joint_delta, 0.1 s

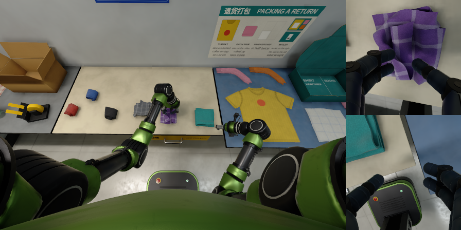R joints 33 -14 119 48 -102 78, 402 -311 891, 28 0 -96, -26 -96 -7, 55, tips 0 -36 145, 12 36 147, -12 36 147. L joints -20 18 80 27 -91 107, 546 27 854, 2 21 -98, -9 -97 -21, 23, tips 0 21 145, 12 -19 146, -12 -20 146. Torso joints 678. Base. Head 0 62. Camera 97 -1 1665, 47 0 -88, 0 -100 0

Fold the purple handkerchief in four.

R500500500500500500499t500500500i500500500m500500500 L496502496500504502494t500499500i500501500m500501500 B500500500 E501500
